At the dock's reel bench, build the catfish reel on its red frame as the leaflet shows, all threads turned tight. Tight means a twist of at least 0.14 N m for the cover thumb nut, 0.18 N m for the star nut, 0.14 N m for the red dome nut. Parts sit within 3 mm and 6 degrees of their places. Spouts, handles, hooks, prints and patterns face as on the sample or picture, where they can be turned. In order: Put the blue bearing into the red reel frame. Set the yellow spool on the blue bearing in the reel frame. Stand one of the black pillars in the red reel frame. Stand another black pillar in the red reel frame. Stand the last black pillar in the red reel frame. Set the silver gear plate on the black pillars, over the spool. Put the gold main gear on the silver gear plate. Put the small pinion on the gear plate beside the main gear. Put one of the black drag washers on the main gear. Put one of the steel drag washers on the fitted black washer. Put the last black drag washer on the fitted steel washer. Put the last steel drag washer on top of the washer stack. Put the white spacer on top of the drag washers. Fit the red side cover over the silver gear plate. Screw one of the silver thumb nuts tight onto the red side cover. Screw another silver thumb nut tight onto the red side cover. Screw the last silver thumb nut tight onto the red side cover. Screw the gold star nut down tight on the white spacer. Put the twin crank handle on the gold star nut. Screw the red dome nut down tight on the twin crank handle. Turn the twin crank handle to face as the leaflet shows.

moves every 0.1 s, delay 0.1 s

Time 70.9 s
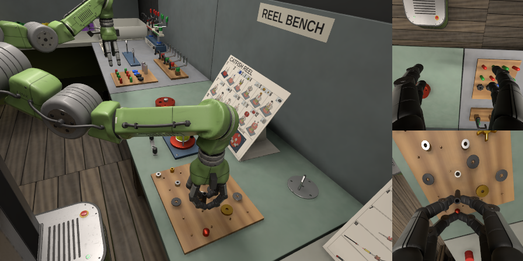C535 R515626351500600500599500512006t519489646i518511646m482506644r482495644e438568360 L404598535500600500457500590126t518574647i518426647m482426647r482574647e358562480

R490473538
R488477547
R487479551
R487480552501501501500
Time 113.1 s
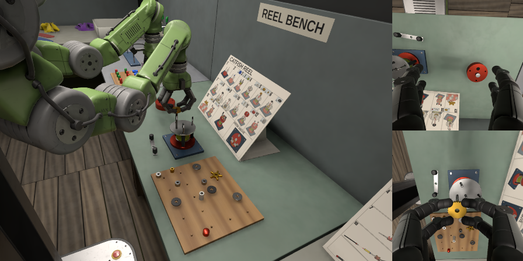C535 R490607431500600500591500542013t519485631i518514631m482514631r482485631e462567363 L464598481500600500457500590126t518574647i518426647m482426647r482574647e417563425

R500500499
R500502499
R500506499
R499509498
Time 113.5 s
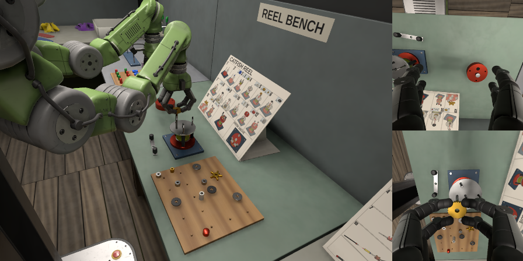C535 R490608432500600500591500542013t519485631i518514631m482514631r482485631e462567363 L464598481500600500457500590126t518574647i518426647m482426647r482574647e417563425

R499511498
R499515498
R499521499
R500524499
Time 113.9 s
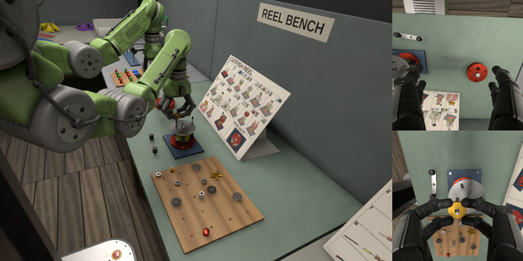C535 R490614431500600500591500542013t519485631i518514631m482514631r482485631e461570363 L464598481500600500457500590126t518574647i518426647m482426647r482574647e417563425

R500525499
R499522498
R499516498
R499508499
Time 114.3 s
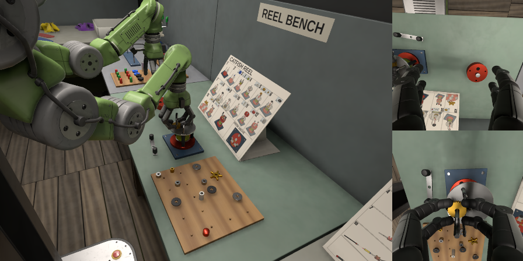C535 R490624431500600500591500542013t519485631i518514631m482514631r482485631e461574361 L464598481500600500457500590126t518574647i518426647m482426647r482574647e418563425

hold
hold
R500500498
hold
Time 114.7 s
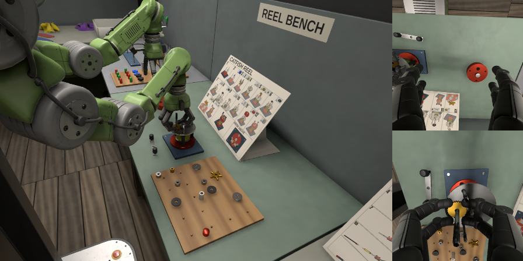C535 R490626432500600500591500542013t519485631i518514631m482514631r482485631e461575361 L464598481500600500457500590126t518574647i518426647m482426647r482574647e417563425

Rt500502498i500495497m500496498r500505497
Rt500500501i500499500m500499500r500501500
Rt500499500i500501500m500501500r500499500
Rt500498500i500502500m500502500r500498500
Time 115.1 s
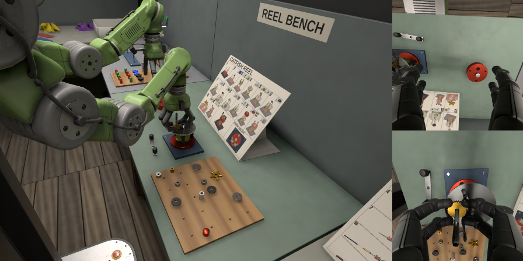C535 R490626431500600500591500542013t519485631i518514631m482514631r482484631e461575361 L464598481500600500457500590126t518574647i518426647m482426647r482574647e418563425

Rt500497500i500503500m500503500r500497500
Rt500495500i500506500m500505500r500495500
Rt500495500i500507500m500506500r500495500
Rm500505500
